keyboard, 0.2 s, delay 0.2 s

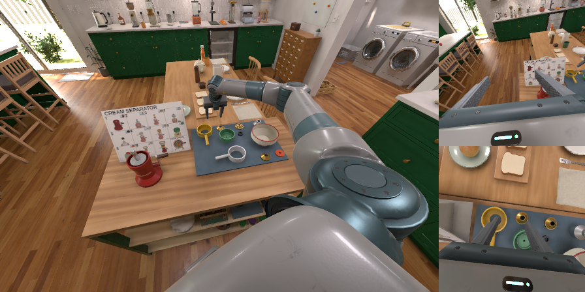R -33 566 762, -7 94 35, 98 0 20, 74. L -558 105 143, -31 47 83, 94 3 34, 128. Base. Head -36 48. Camera 721, 0 75 67, 100 0 0

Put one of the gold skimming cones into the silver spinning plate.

R> d7 f25 w8 q1
